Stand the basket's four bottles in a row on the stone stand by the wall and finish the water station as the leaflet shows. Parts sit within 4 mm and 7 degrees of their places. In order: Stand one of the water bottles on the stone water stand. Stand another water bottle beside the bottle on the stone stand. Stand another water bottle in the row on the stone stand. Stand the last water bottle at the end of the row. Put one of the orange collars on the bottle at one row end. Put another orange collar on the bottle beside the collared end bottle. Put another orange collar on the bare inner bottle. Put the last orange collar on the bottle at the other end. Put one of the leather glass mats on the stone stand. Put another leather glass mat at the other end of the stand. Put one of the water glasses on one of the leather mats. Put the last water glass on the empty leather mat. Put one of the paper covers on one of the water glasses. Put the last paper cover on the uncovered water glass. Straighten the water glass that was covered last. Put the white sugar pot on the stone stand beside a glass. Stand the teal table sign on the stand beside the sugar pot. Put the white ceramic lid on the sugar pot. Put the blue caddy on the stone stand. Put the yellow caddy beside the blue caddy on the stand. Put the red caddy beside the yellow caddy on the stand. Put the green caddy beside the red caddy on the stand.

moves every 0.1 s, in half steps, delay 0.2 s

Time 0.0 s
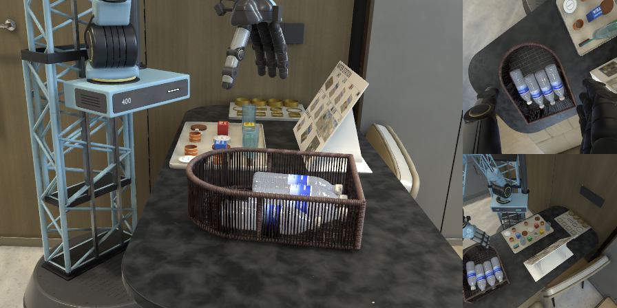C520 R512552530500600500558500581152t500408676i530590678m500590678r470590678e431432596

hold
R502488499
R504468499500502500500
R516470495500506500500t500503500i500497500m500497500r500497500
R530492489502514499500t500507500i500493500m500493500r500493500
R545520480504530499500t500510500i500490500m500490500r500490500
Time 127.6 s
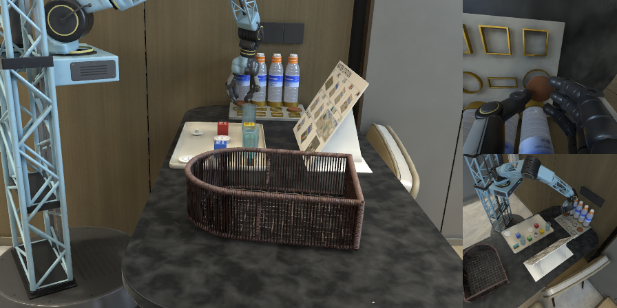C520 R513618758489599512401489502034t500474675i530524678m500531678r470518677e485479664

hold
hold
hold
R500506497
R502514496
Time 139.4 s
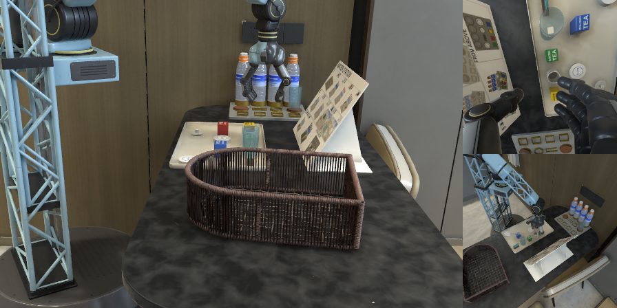C520 R527590642500600501403500524063t500456676i530542678m500542678r470542678e447445600

R458530391500504500500
R470532419e478512456
R480530452498502501500e493516472
R493522478e503512488
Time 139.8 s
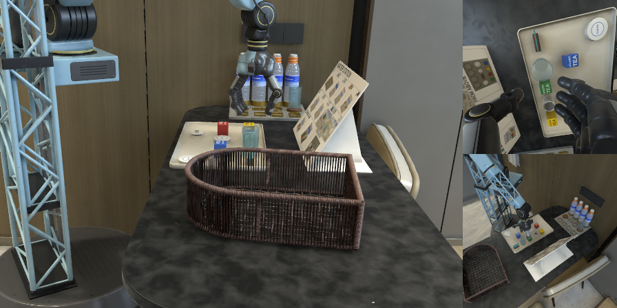C520 R518596618500600501404500528063t500456676i530542678m500542678r470542678e440446589

R498510491e503504498
hold
R500500500
hold
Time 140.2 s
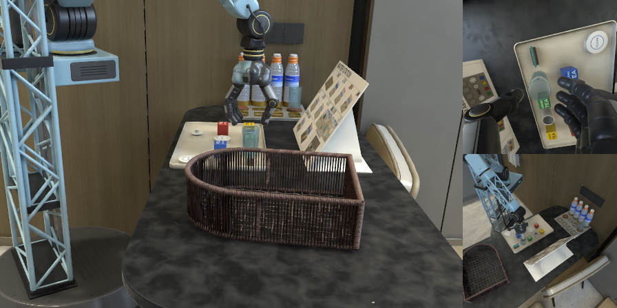C520 R516600614500600500404500528063t500456676i530542678m500542678r470542678e440448588

hold
R500516503
R501530504
R501536504
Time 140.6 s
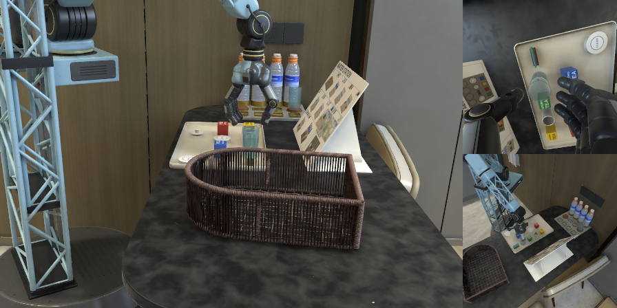C520 R516601614500600500404500528063t500456676i530542678m500542678r470542678e441448588

R501534502
R500532500
R501528502t500502500i500498500m500499500r500498500
R498518501t500505500i500495500m500495500r500495500
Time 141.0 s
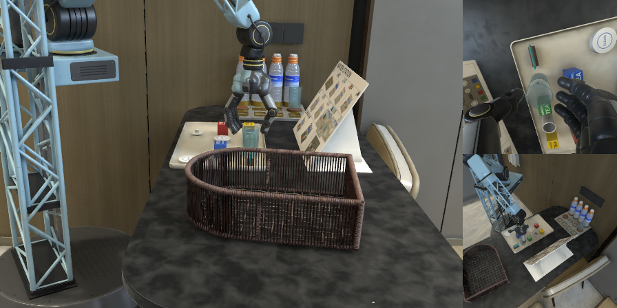C520 R517608614499600500404500528063t500456676i530542678m500542678r470542678e445452587

Ri500492500m500492500r500492500
R500502500t500505500i500495500m500495500r500495500
Rt500505500i500495500m500495500r500495500
Rt500505500i500496500m500495500r500496500
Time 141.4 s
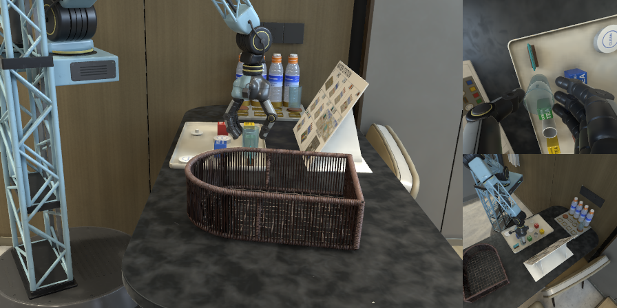C520 R517611615500600500404500528052t500461676i530535678m500536678r470536678e447453587

Rt500502499i500499500m500499500r500499500
Rt500505498i500499499m500498499r500499499
Rt500509498i500497499m500496499r500497499
R500496500m500495499
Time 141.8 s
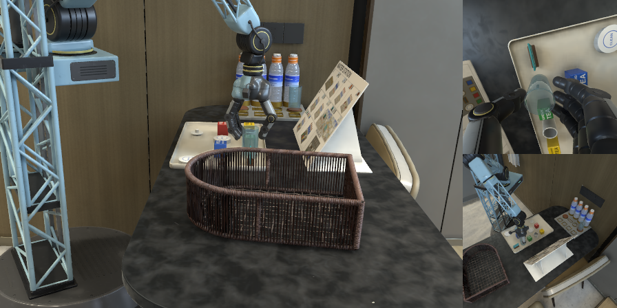C520 R517611615500600500404500528050t500463676i530533678m500536678r470533678e447453587

R500474500t500508499i500496500m500492499r500496500
R500450503m500490499
R497432512t500507499i500497500m500489498r500497500
R499426528t500508499m500488498
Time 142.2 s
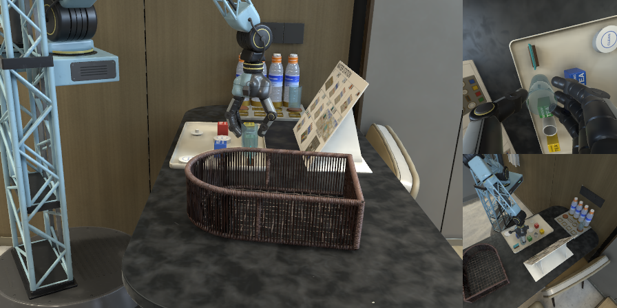C520 R517606615500600500404500528048t500466675i530529677m500537679r470529677e444450588

R498432560i500498500r500498500
R497442591t500507498i500499500m500490498r500499500
R497458616t500505499i500501500m500491498r500501500
R497468626t500503499m500492498
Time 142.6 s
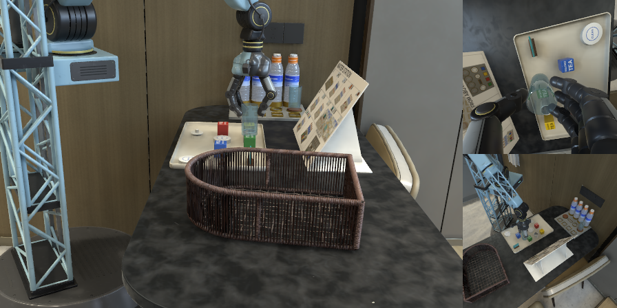C520 R516592627500600500404500528048t500466676i530527677m500537679r470527677e439442596

R497478629t500502500i500502501m500493499r500502501e523488556
R496484632i500502501r500502501
R494490632i500501500m500491498r500501500
R495494633m500493499
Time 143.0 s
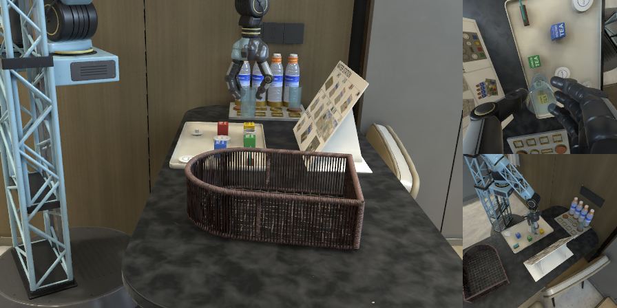C520 R515587653500600499404500529049t500465676i530529678m500537679r470529678e444438609

R495498633502500499500
R496502632t500504499
R496504632m500492499
R496506632
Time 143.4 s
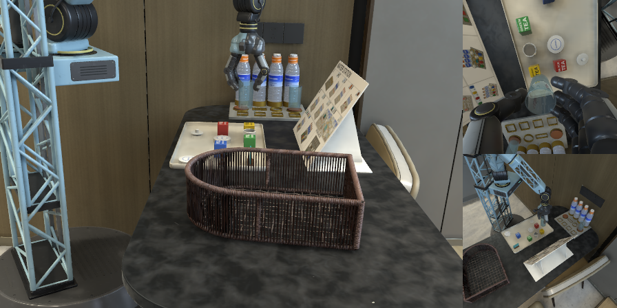C520 R514586682500600499404500529049t500464676i530529677m500536679r470529677e452439624

R496508632
R495512633e542530571
R496514632e542534574
R495518631
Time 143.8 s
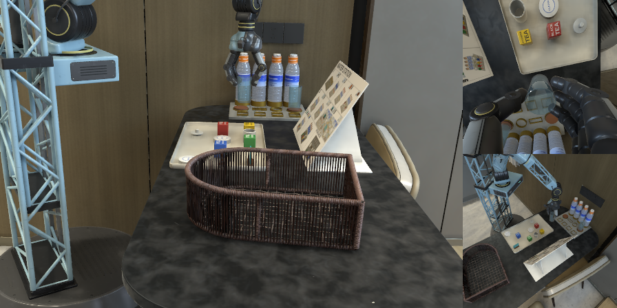C520 R514588710500600499404500529049t500464676i530529677m500536679r470529677e460444640

R495520631t500505499
R495526631
R496532625
R494538613
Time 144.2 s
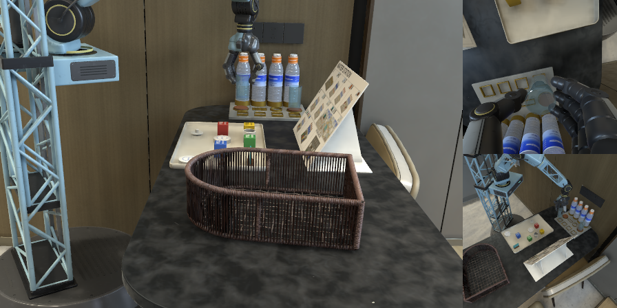C520 R513593738500600499404500529049t500464676i530529677m500536679r470529677e469452659

R495538582
R500534548
R500520520
R501510507
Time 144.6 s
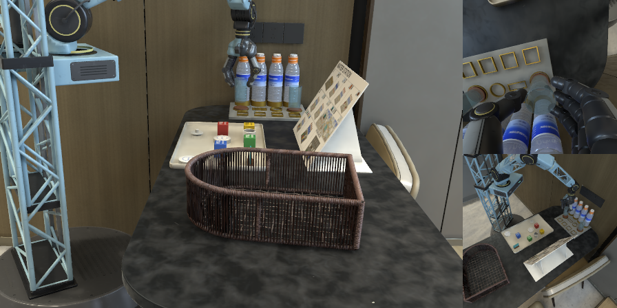C520 R512601756499600499404500529049t500464676i530529677m500536679r470529677e473461673

hold
hold
hold
hold
